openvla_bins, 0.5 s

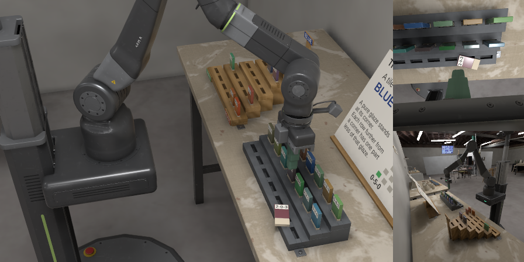R 227 76 1259, 2 81 59, 23 57 -79, 0. Base. Camera 1802, -3 -80 -59

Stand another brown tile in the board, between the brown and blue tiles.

120 142 113 127 79 90 120 128 128 128
